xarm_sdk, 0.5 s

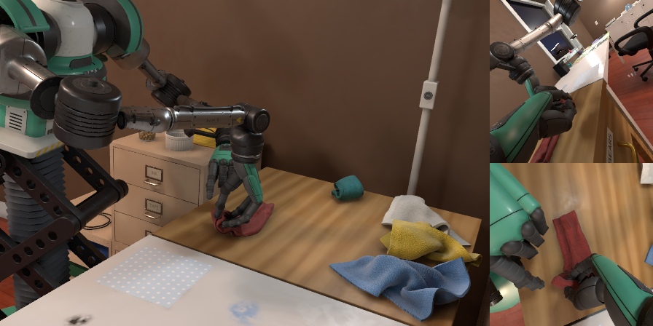R 481 -81 210, -56 -31 -77, 69 35 -64, 2, tips 16 40 123, 21 58 125, 4 57 125, -13 54 122, -28 56 109. L 439 21 205, 10 -43 -90, -21 87 -44, 0, tips 33 -78 95, 28 -110 121, 5 -41 64, -10 -37 59, -22 -38 54. Base. Camera 748 -1023 670, -22 92 -33, 97 25 7
right.set_servo_cartesian([480.7, -80.6, 210.0, -140.2, 0.8, 117.5])
right.set_gripper_position(18)
right.move_thumb(15.8, 40.3, 122.6)
right.move_index(21.1, 57.5, 124.6)
right.move_middle(4.4, 57.3, 124.7)
right.move_ring(-12.6, 54.0, 121.8)
right.move_little(-27.5, 56.0, 109.0)
left.set_servo_cartesian([438.8, 20.7, 204.9, -153.8, -0.1, -166.5])
left.set_gripper_position(0)
left.move_thumb(33.1, -78.1, 95.0)
left.move_index(28.3, -109.9, 121.3)
left.move_middle(5.1, -40.5, 64.2)
left.move_ring(-9.5, -37.4, 58.9)
left.move_little(-22.0, -37.9, 54.4)
base.move(0.0, 0.0, 0.0)

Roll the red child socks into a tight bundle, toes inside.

right.set_servo_cartesian([486.3, -78.3, 212.7, -130.6, 0.7, 118.5])
right.set_gripper_position(0)
right.move_thumb(15.5, 40.8, 122.7)
right.move_index(20.8, 55.2, 124.9)
right.move_middle(3.4, 56.9, 124.6)
right.move_ring(-12.6, 53.0, 121.8)
right.move_little(-27.5, 55.0, 109.0)
left.set_servo_cartesian([438.7, 20.6, 204.9, -153.8, -0.1, -166.5])
left.move_thumb(33.3, -78.8, 95.1)
left.move_index(28.4, -109.9, 121.3)
left.move_middle(5.1, -40.5, 64.1)
left.move_ring(-9.4, -37.8, 59.2)
left.move_little(-21.8, -37.5, 54.7)
base.move(-0.1, 0.0, 0.0)
